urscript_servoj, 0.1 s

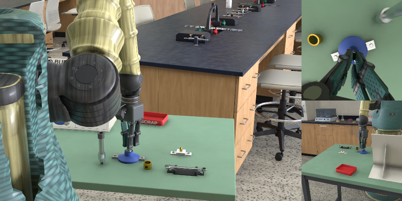R joints 133 3 -7 120 -165 14 -155, 614 -298 924, 0 0 -100, 73 69 0, 9. Torso joints 740. Camera -848 -328 1575, 95 -3 -32, -3 -100 0
servoj([2.3195, 0.0481, -0.1299, 2.0927, -2.8812, 0.2380, -2.7034])
rq_move(235)
set_torso([0.740])

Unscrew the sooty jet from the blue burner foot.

servoj([2.3235, 0.0526, -0.1262, 2.0944, -2.8798, 0.2325, -2.8714])
rq_move(241)
